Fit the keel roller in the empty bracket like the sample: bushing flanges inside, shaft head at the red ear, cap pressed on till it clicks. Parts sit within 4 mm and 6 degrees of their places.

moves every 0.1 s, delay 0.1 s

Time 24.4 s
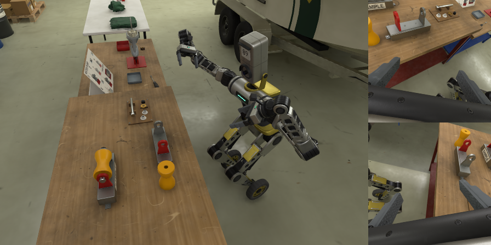C540 R508670589515558420417464458110e527696666 L559670466432563538546496589110e639694440

hold
R500498500 L500498500
R500493500e500493500 L500493500e500493500
R500485500e501485501 L500485500e501485500
R500479500e500479500 L500479500e500479500
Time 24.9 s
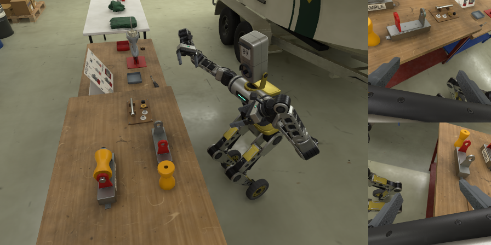C540 R508667589515558420417464458110e526695666 L559668466432563538546496589110e639693440

R500475500e498477497 L500475500e497477500
R500478500e497480497 L500478500e497480500
R500481500e499482499 L500481500e499482500
R500483500e500482500 L500483500e500482500
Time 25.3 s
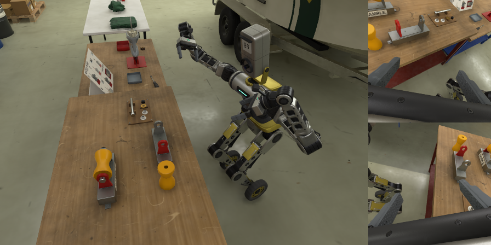C540 R508657589515558420417464458110e526684665 L559657466432563538546496589110e638681440

R500481500e500482500 L500481500e500482500
R500482500e500482500 L500482500e500482500
R500482500e500482500 L500482500e500482500
R500483500e501483501 L500483500e501483500
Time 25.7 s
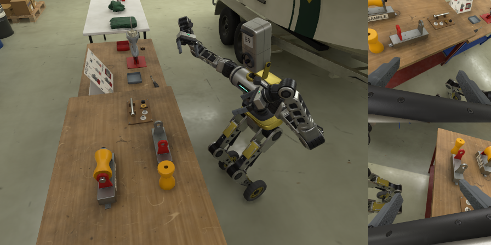C540 R508649589515558420417464458110e525676665 L559649466432563538546496589110e638674440

R500484500e501483501 L500483500e501483500
R500483500e500483501 L500483500e501483500
R500481500e500481501 L500481500e501481500
R500483500e503480503 L500483500e503480500
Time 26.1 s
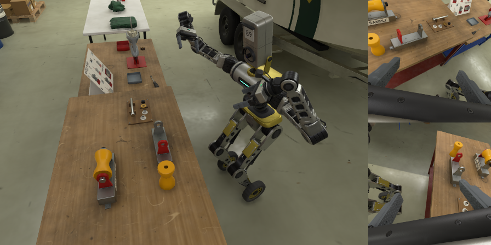C540 R508642589515558420417464458110e526671665 L559643466432563538546496589110e638668440

R500488500e504485504 L500489500e504485500
L500495500
hold
L500500500
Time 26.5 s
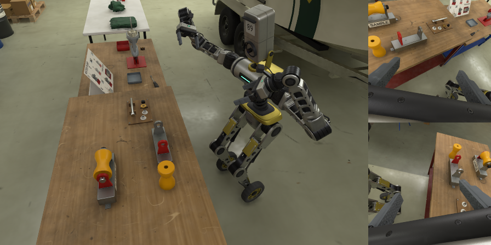C540 R508638589515558420417464458110e527664666 L559639466432563538546496589110e639662440

hold
hold
hold
B500500504
B500500511
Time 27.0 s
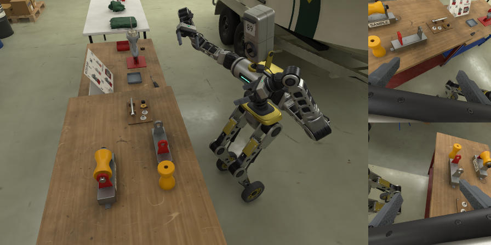C540 R508638589515558420417464458110e526664666 L559638466432563538546496589110e639662440

B500500520
B500500527
B500500534
B500500541
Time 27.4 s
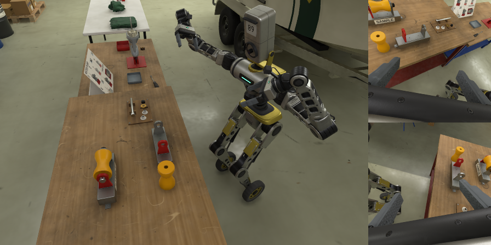C540 R507638582520558421420464453110e521664661 L566638462430563533540496592110e646662442

R500500499 L501500499 B500500547
B500500553
B500500559
B500500565
